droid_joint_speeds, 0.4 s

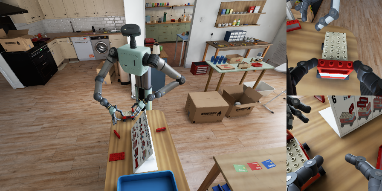R joints 36 23 -56 82 -60 -3 112, 468 76 906, -8 77 -63, 99 12 2, 39, tips 0 -29 145, 23 102 130, 0 27 147, -23 102 130. L joints -39 48 -16 129 -16 -15 112, 326 132 917, 54 -61 -58, -75 -66 0, 62, tips 0 43 145, 23 -89 140, 0 -37 146, -23 -79 145. Torso joints 874. Base. Camera 1130 754 1883, -68 -41 -61, -50 86 -3

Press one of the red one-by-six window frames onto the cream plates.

[0.06, -0.18, -0.01, -0.11, 0.30, -0.50, 0.34, 0.69, 0.000, 0.000, 0.000, 0.000, 0.000, 0.000, 0.000, 0.000, 0.000, 0.000, 0.000, 0.000, -0.23, 0.18, 0.20, 0.15, 0.05, 0.06, 0.11, 0.35, 0.000, 0.014, 0.000, 0.000, -0.030, -0.025, 0.000, -0.025, 0.001, 0.000, -0.044, -0.027, 0.003, 0.000, 0.000, 0.000]
